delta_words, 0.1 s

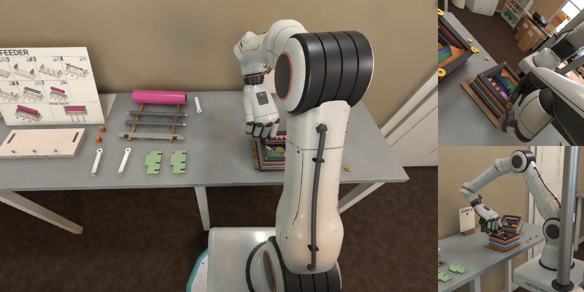R 156 614 499, -1 100 1, 32 1 -95, 6, tips 24 47 155, 25 87 157, 9 60 103, -14 59 90, -30 55 83. Base. Head 0 54. Camera 1473, 0 81 58, 100 0 0

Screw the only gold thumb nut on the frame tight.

R right 1 up 1 near 2 ccw 25 tipright 1 close 1t500500500i500499500m500500501r500500502l501500502 B500500500
